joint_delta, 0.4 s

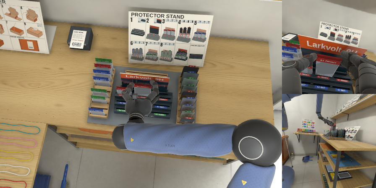R joints 124 16 -130 115 -72 -44 -77, 907 -115 1099, 88 -21 -42, -16 -98 14, 73, tips 0 -49 177, 15 45 178, -15 49 178. Torso joints 643. Base. Camera 447 -66 2200, 36 -3 -93, -10 -100 0

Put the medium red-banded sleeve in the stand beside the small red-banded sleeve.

R497499500497502499499485t500502500i500500500m500496500 B500500500
